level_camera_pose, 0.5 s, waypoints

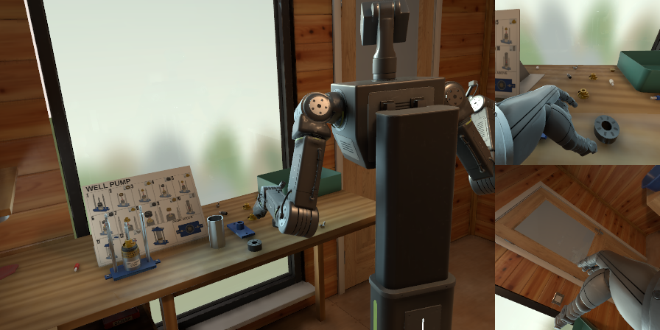R 746 195 1548, -78 -12 61, 59 16 79, 81, tips 13 -10 103, 18 89 104, 3 90 105, -11 90 102, -24 88 86. L 40 583 1411, 36 79 49, 81 0 -59, 45, tips 13 0 105, 13 -79 105, 5 -36 62, -9 -34 55, -18 -33 50. Base. Camera 656, -2 26 97, 100 8 0
R686549637422488561559516579081t500500500i500500500m500500500r500500500l500500500 L510646603536579549581500441045t500500500i500500500m500500500r500500500l500500500 B500500500

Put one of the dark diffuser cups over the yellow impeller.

L519658613537579549580500440044l500500499
